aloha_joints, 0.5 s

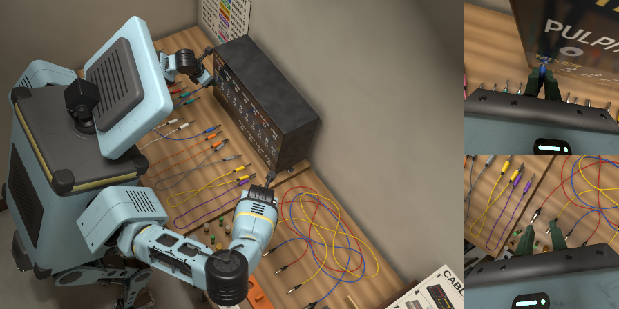R joints -23 119 31 118 101 -43 -1, 474 -306 175, 26 27 -93, 70 -71 -1, 30. L joints 65 27 -30 96 26 -90 30, 636 251 136, 55 2 -83, 2 -100 -1, 12. Torso joints 436. Base. Camera -11 -792 1519, 32 43 -84, 84 -53 5
[1.138, 0.464, -0.528, 1.677, 0.455, -1.574, 0.530, 0.11, -0.393, 2.075, 0.540, 2.057, 1.770, -0.748, -0.025, 0.27, 0.436, 0.000, 0.000, 0.000]

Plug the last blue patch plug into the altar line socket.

[1.135, 0.467, -0.527, 1.689, 0.453, -1.577, 0.533, 0.27, -0.393, 2.075, 0.540, 2.057, 1.769, -0.748, -0.025, 0.27, 0.436, 0.000, 0.000, 0.000]
